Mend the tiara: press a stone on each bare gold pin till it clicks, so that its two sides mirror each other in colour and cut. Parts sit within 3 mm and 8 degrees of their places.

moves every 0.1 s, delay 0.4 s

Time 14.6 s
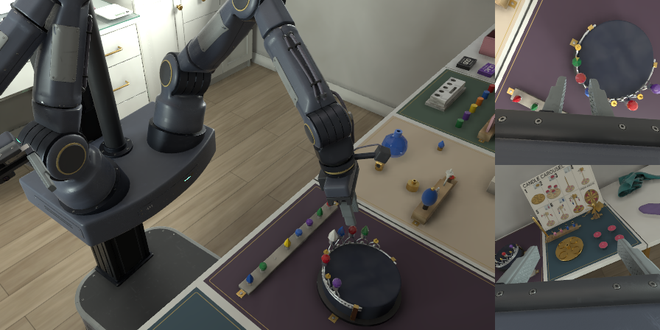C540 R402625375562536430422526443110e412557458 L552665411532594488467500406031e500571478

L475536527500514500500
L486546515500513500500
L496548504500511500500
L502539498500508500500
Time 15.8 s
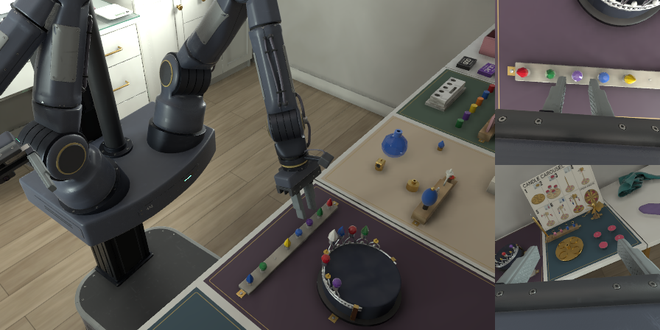C540 R402625375562536430422526443110e412558458 L532686432526594476432500427031e499567487

L504515496
L503513497
L502509498
L501504499
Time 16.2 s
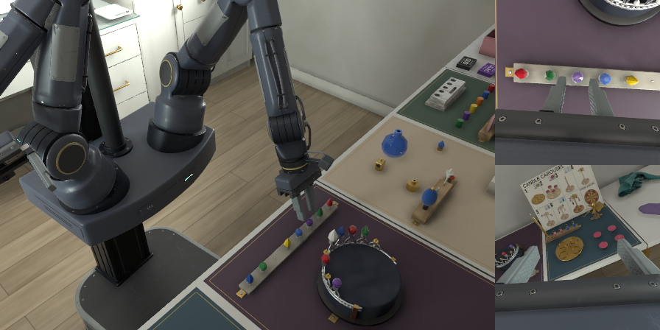C540 R402625375562536430422526443110e412558458 L533689431526594476432500427031e499568484

hold
hold
L499499501500500500469
hold
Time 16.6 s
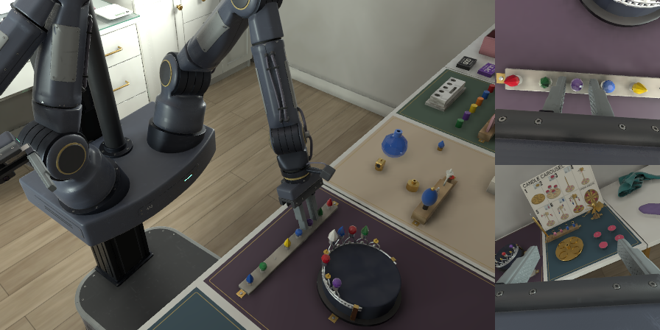C540 R402625375562536430422526443110e412558458 L534694430527593476432500427031e500571478

hold
hold
hold
hold
hold
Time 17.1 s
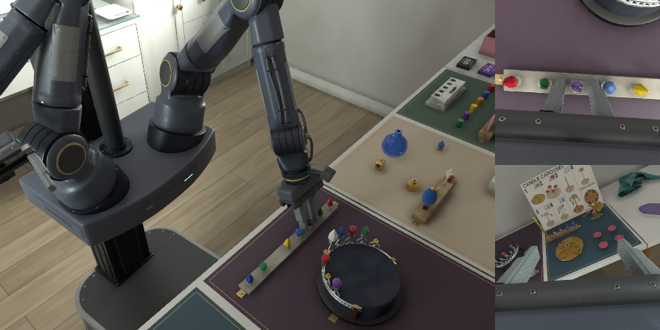C540 R402625375562536430422526443110e412558458 L535695430526593476432500427029e500571477

hold
L500492500
L500483500e504493520
L502470499
L505461498
L511455492
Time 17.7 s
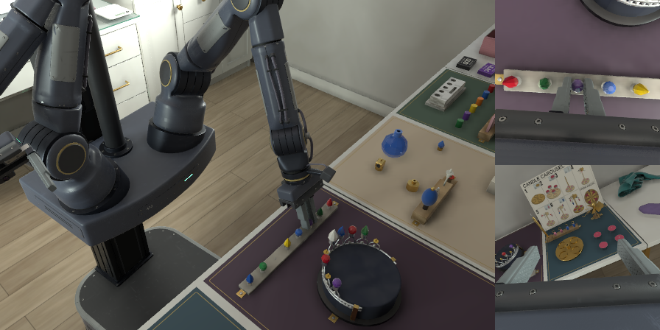C540 R402625375562536430422526443110e412558458 L534695430526593476432500427017e500571478

L517455487500499500500
L524460482
L530465477
L534475474
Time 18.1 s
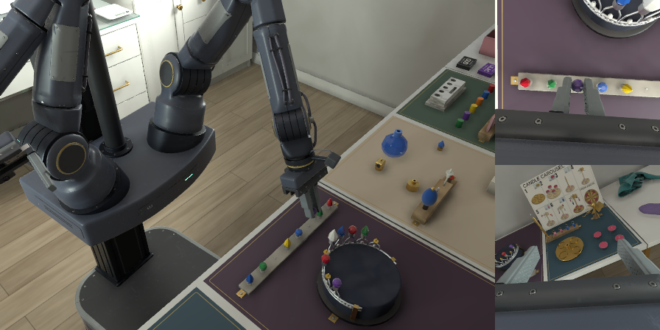C540 R402625375562536430422526443110e412557458 L536682429526593476432500427017e501568488

L537481472
L538490471
L538499471
L531510475
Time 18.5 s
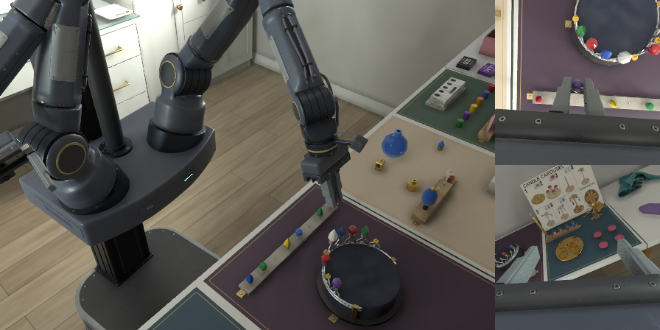C540 R402625375562536430422527443110e412557458 L547666421526593476432500426017e503567494

L523518482
L512521491
L505519497
L501511500
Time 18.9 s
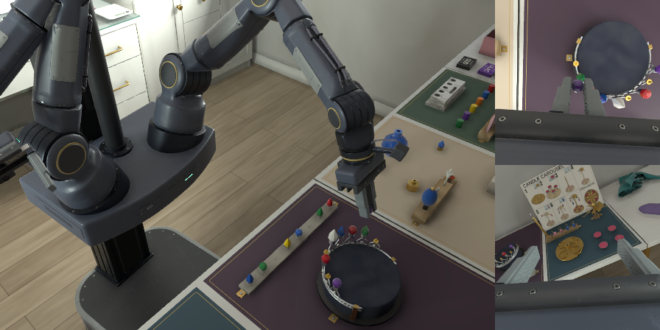C540 R402625375562536430422526443110e412557458 L562664409526594476432500426017e510576486

hold
hold
hold
L499503500
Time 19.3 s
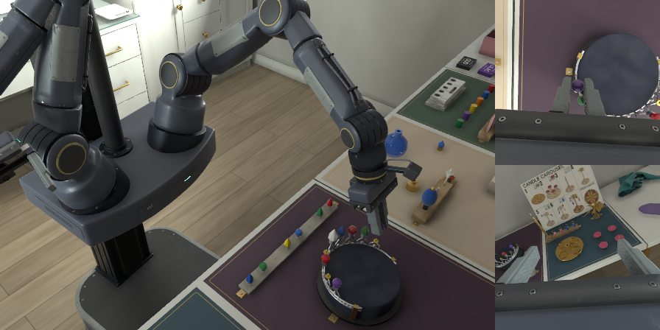C540 R402625375562536430422526443110e412557458 L567672405526593476432500426017e515583480

L499507500
L499510500
L499509500
L499508501
L499508501
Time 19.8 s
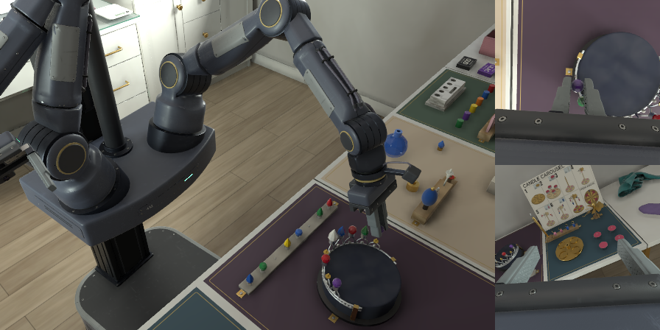C540 R402625375562536430422526443110e412557458 L567674405526593476432500426017e515584480

L499508501
L499508501
L498509501
L498511501
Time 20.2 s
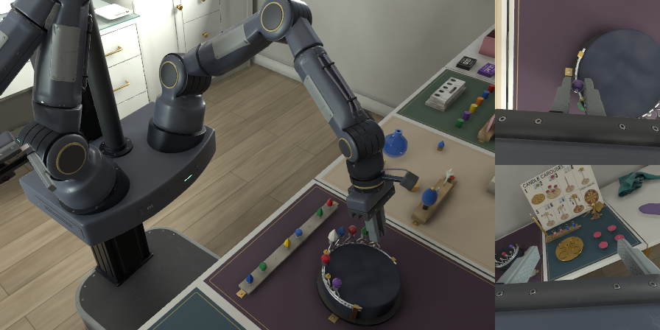C540 R402625375562536430422526443110e412557458 L567677405526593476432500426017e516586479

hold
hold
L499504501
L499499501
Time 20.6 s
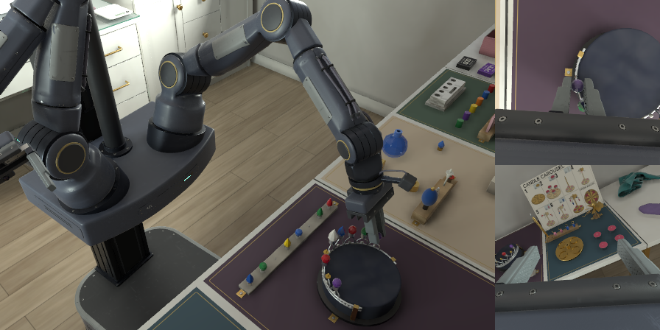C540 R402625375562536430422527443110e412557458 L567678405527593475432500426017e516586479

L499498500
L499497500
hold
hold
L499497500500500499514
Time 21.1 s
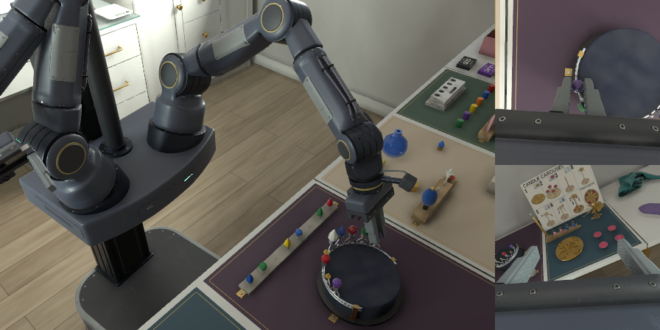C540 R402625375562536430422527443110e412557458 L567678405527593475432500426017e516586479

hold
hold
hold
hold
hold
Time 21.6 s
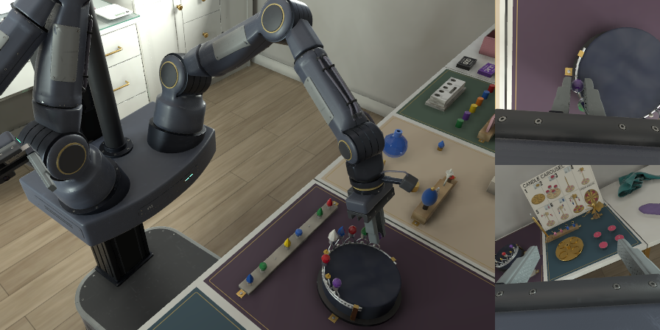C540 R402625375562536430422526443110e412558458 L567678405526593476432500426017e516586478

hold
hold
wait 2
L499489501
L498478503
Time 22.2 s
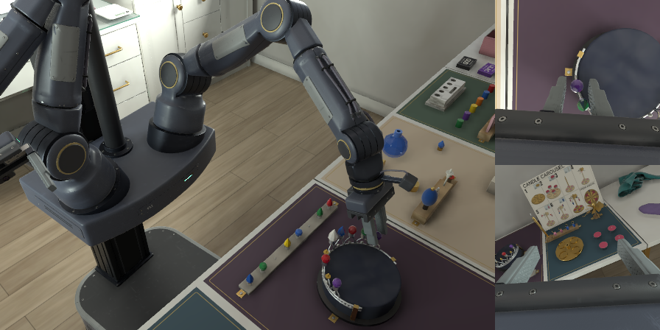C540 R402625375562536430422527443110e412557458 L567678405527593476432500426031e516586478

L493467509499501500500e495483518
L486465518500502500500e491478526
L478468530500504500500
L471477539500505500500
L468489545500506501500
L467499545501507501500
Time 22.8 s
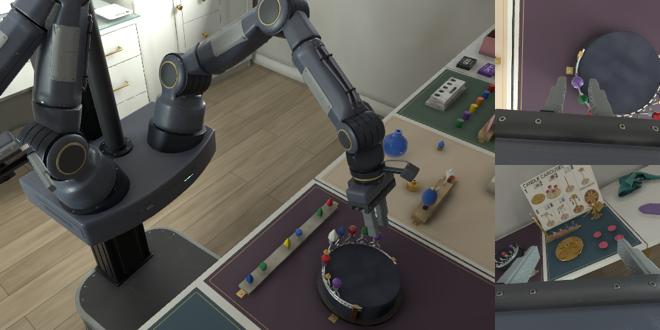C540 R402625375562536430422526443110e412557458 L566671406527593475432500427031e514582482

L467509544501507501500
L468517542500507500500
L471527538500507500500
L477536530500507500500
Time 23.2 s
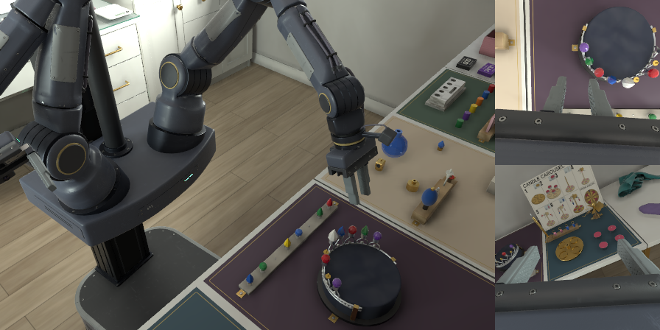C540 R402625375562536430422526443110e413558458 L556661421525593473427500431031e507570497

L486543516501506501500
L494546505501505501500
L500538497500504500500
L502525495
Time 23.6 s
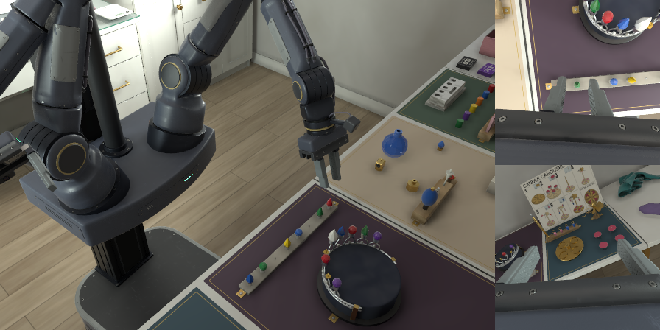C540 R402625375562536430422526443110e413558458 L543667438523593471421500439031e501565509

L502512496
L500504498
hold
hold
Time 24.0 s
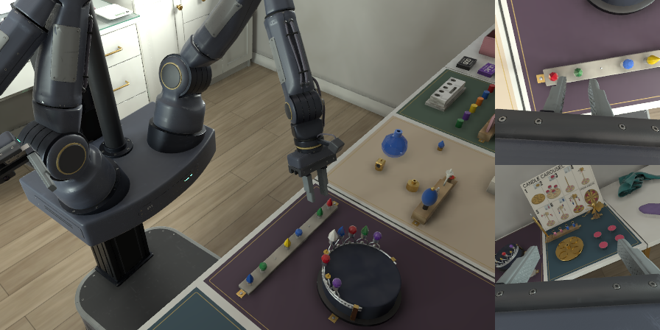C540 R402625375562536430422526443110e413558458 L540685441520593470417500445031e507569504

L501507497
L503515494
L503518493
L502514495500500500500
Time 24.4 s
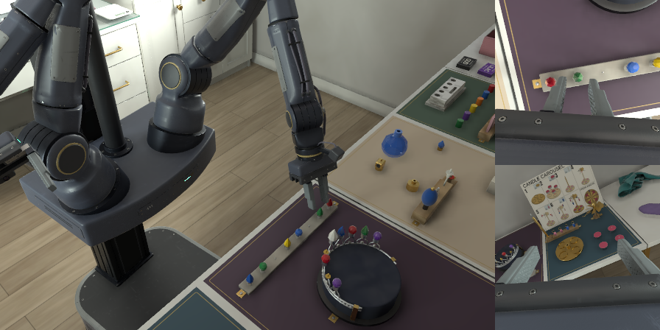C540 R402625375562536430422526443110e413558458 L540688440520593470416500445031e509571501

L500508497
L500502500
hold
L499499501500500500469
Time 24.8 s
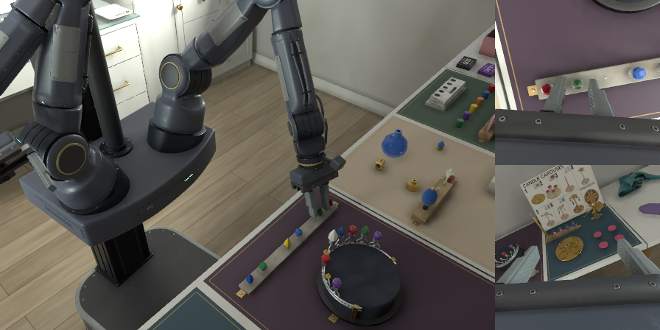C540 R402625375562536430422526443110e413558458 L542694438520593470416500445031e511574496

L499499500
hold
hold
hold
hold
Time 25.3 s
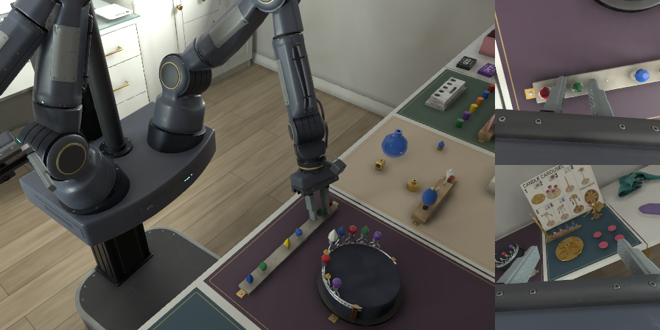C540 R402625375562536430422526443110e413558458 L542695438520593470416500445031e512575494

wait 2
L499491501
L499482500
L499468496
L499460491
L498455482
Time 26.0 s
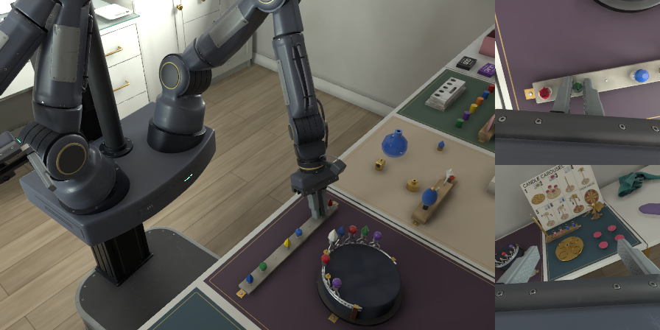C540 R402625375562536430422526443110e413558458 L542695437520593470416500445015e512575494

L497457474
L496461464
L495468458e499501485
L495474452
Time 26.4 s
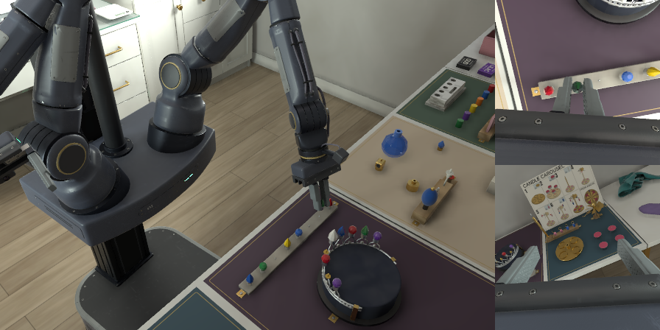C540 R402625375562536430422526443110e413558458 L542684436520593470416500445015e508571501

L495480450
L494486449
L494490448
L495497449
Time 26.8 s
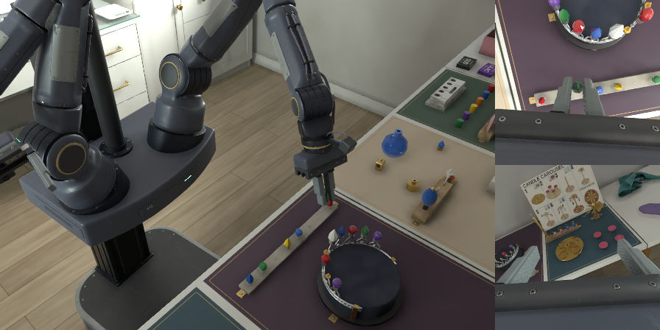C540 R402625375562536430422526443110e413558458 L541668422519593470416500445015e505568499

L495503449
L496512456
L497519467
L498522482
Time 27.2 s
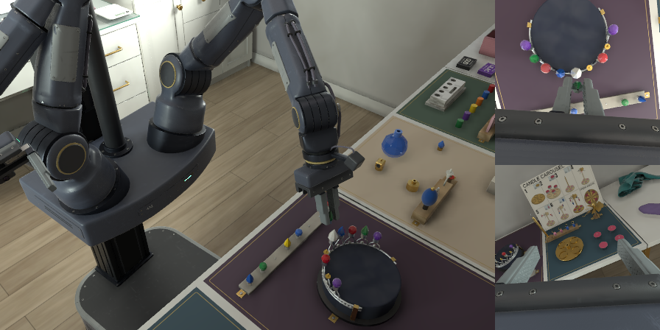C540 R402625375562536430422526443110e412558458 L539662401519594470416500445015e506573486

L498519493
L500511499
hold
L500500501
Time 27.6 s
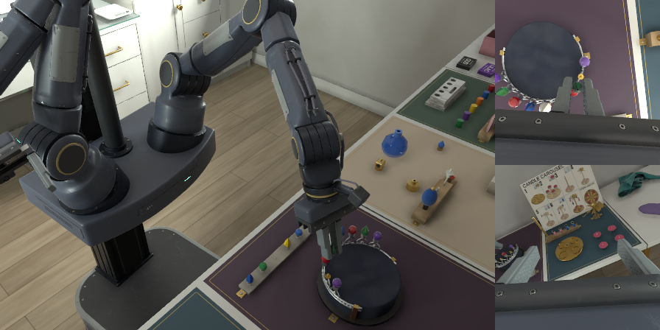C540 R402625375562536430422527444110e412558458 L538667383519594471416500445015e507582470

hold
hold
hold
L500503501
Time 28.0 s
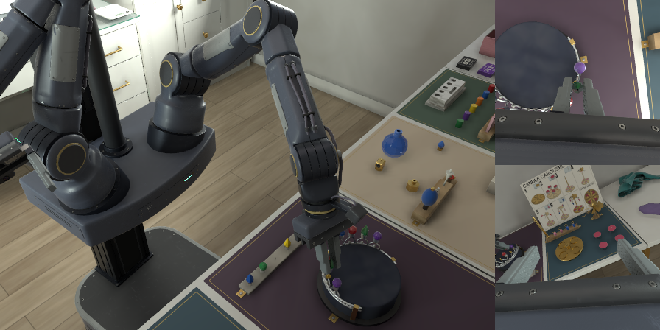C540 R402625375562536430422526443110e412558458 L537672381519593470416500446015e507584467

L500507502
L500509502
L500508501
L499508500
L499508501
L499508501
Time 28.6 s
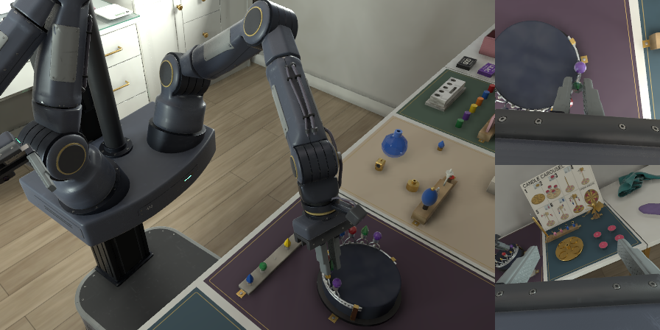C540 R402625375562536430422527443110e412558458 L538674381519593470416500445015e507585467

L499508501
L499510502
L499512502
hold
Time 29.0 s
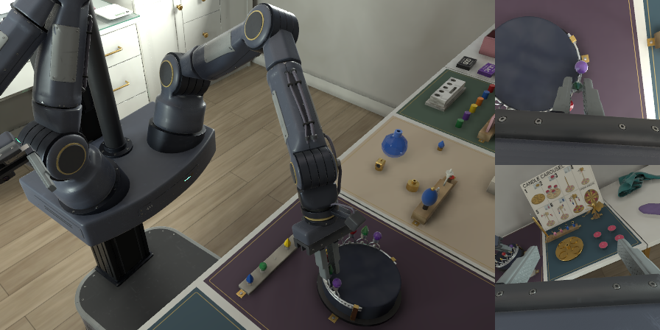C540 R402625375562536430422527443110e412558458 L538678381519593470416500445015e508586466

L499510502
L499505502
L499500501
L499498501
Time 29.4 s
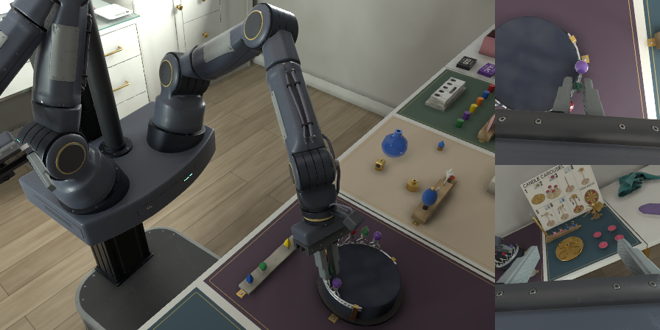C540 R402625375562536430422527443110e412557458 L538678381520593469416500445015e508586466

hold
hold
hold
hold
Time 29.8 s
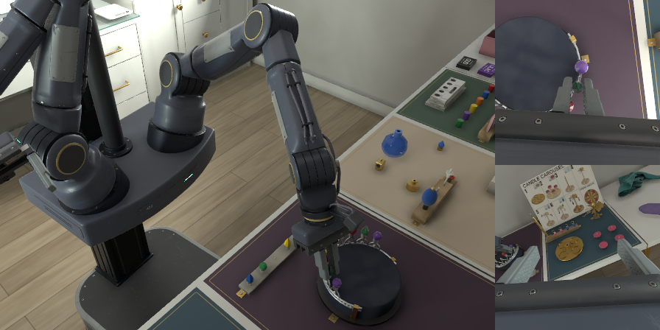C540 R402625375562536430422527443110e412558458 L538678381520593469416500445015e508586466

L499498501500500500516
hold
hold
hold
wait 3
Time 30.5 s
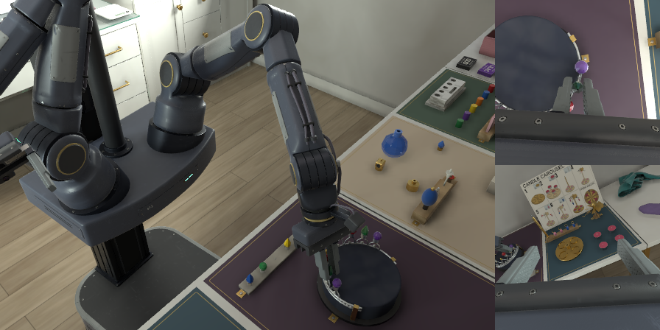C540 R402625375562536430422526443110e412558458 L538678381519593470416500445015e508586466

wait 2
L498489501
L495479503500501500500
L485473507500505500500e497484515
L474476513500510500500e497482520
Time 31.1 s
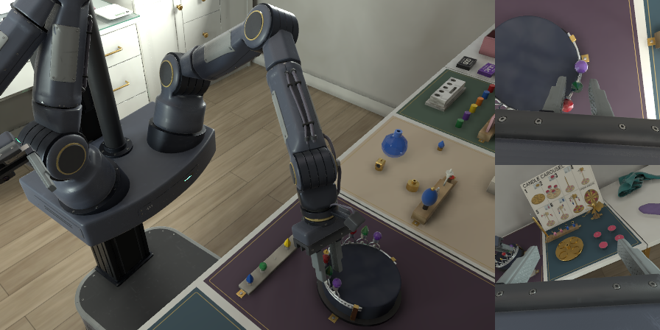C540 R402625375562536430422527443110e412558458 L538677381519593470416500445031e508586466

L466483516501515500500e497482522
L462492516501518500500e498486520
L463500514501520500500
L463504514500521500500
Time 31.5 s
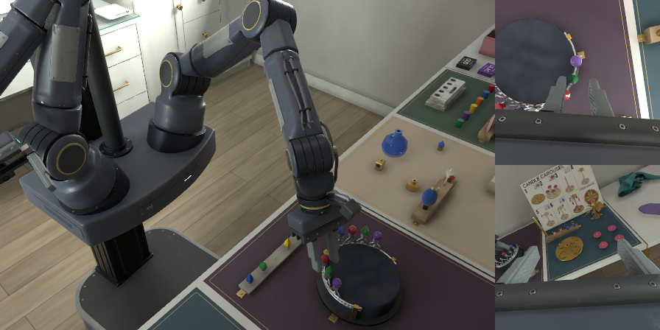C540 R402625375562536430422527443110e412557458 L534670383518593469414500449031e507582469

L466508513501520500500
L466512512501520500500
L467518509501520500500
L470522506500520500500
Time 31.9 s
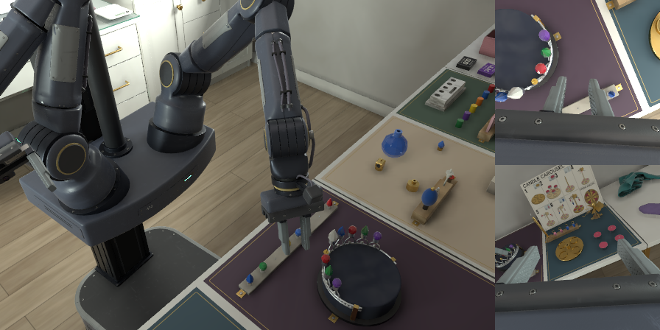C540 R402625375562536431422527443110e412558458 L519667389510594466404501473031e506576477

L473529502501520500500
L478533498501519501500
L486530495500514501500
L493524495500509500500
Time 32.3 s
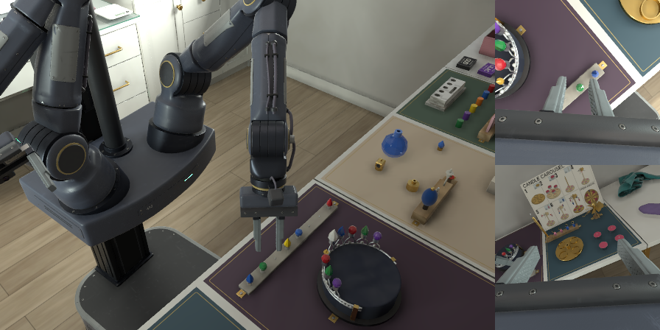C540 R402625375562536430422527443110e412558458 L505673393500594466400501501031e507576480

L497513496
L499504499
L500499501500500500500
hold
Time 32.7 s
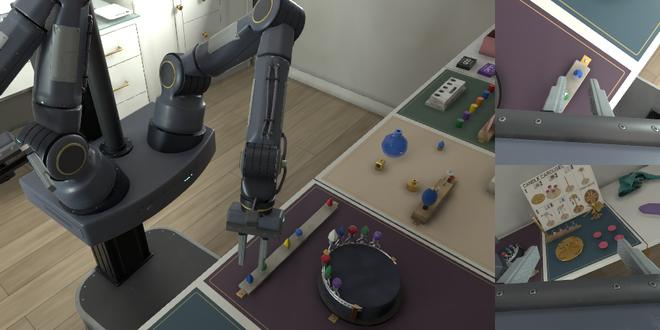C540 R402625375562536430422527443110e412558458 L498685392491594467403500525031e512584475

hold
L499508497
L499517494
L498520494
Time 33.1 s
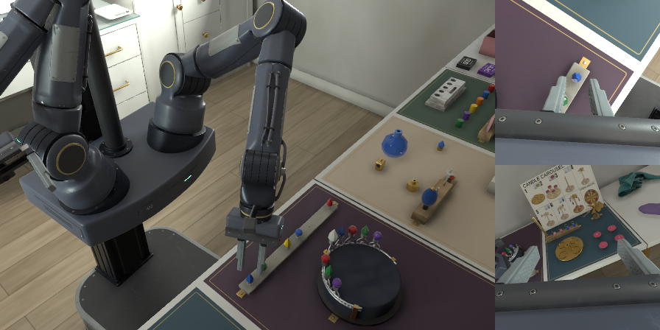C540 R402625375562536430422526443110e412558458 L498688391491594468404500527031e512586472

L498514495
L498507498
hold
hold
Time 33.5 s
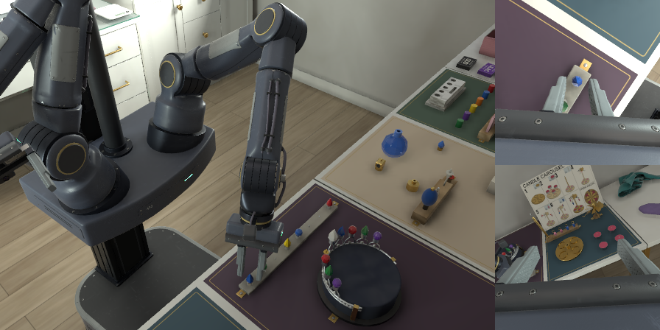C540 R402625375562536430422527443110e412558458 L498692389491594468404500527031e513588470

L500500501500500500469
hold
hold
hold
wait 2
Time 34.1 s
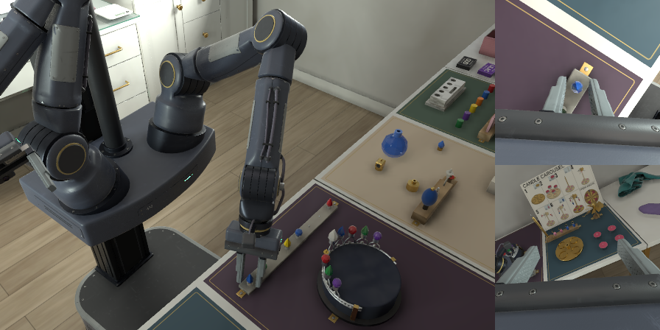C540 R402625375562536430422527443110e412558458 L497695388491594468404500527031e513590467

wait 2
L499491500
L500482501
L504471502e503490515
L511464503
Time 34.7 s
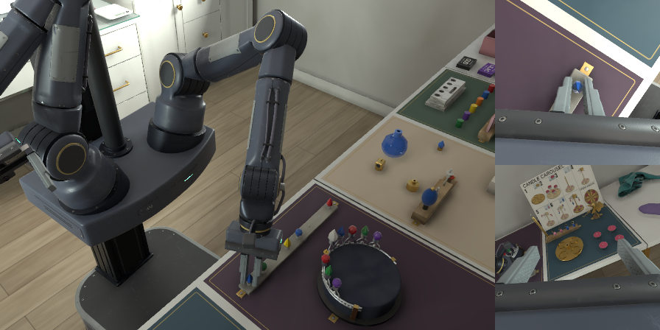C540 R402625375562536430422527443110e412558458 L497695388491594468404500527015e513591467

L522461504
L531463505
L539468506
L543475507
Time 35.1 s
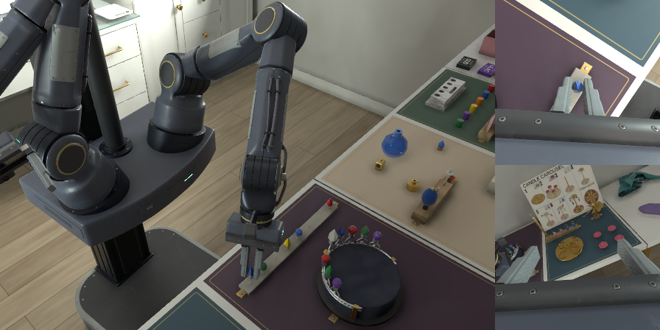C540 R402625375562536430422527443110e412558458 L498687389491594468404500527015e513588471

L547481508
L548485508
L546492508
L541498507
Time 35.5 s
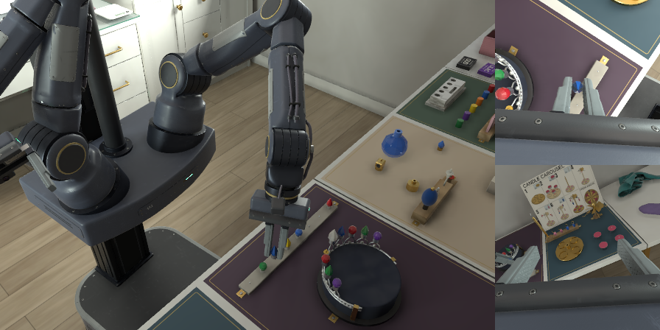C540 R402625375562536431422527443110e412557458 L512673391491594468404500527015e516585480

L529504505
L517508503
L506506501
hold
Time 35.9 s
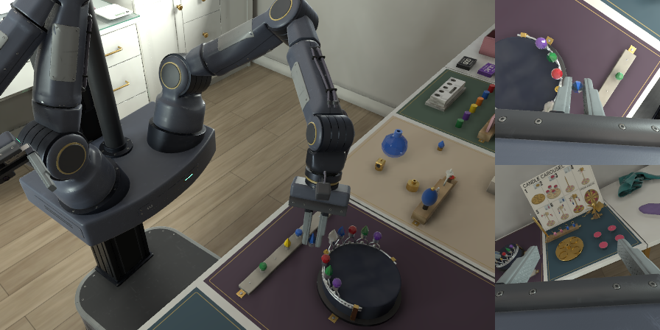C540 R402625375562536430422526443110e412557458 L531668394490594467404500527015e520588485

hold
hold
L499503500
L499506500
